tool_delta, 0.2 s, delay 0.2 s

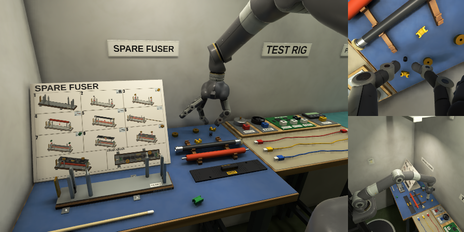R 174 360 805, 0 100 -2, -94 0 33, 24, tips 0 -24 176, 30 125 157, 0 22 178, -30 125 157. Camera 440, 1 39 92, 100 -3 0

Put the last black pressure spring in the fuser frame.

R490501507499498490501t500499501i500500500m500500500r500500500
